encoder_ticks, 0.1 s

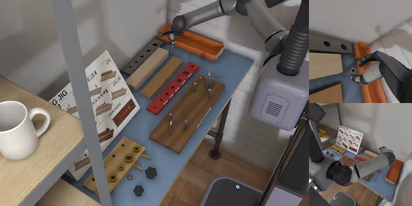R joints 108 43 41 75 72 57 -83, 603 -350 77, 0 0 -100, 58 -82 0, 33, tips 13 16 105, 20 62 106, 6 62 106, -8 34 55. Torso joints 808. Base. Camera 54 883 1113, 31 -60 -74, -88 -47 0
3282,2541,2513,2904,2863,2701,1109,33,13,16,105,20,62,106,6,62,106,-8,34,55,808,0,0,2048

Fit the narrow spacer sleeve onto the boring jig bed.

3279,2539,2514,2899,2865,2699,1107,34,13,16,105,20,62,106,6,63,106,-8,34,55,808,0,0,2048
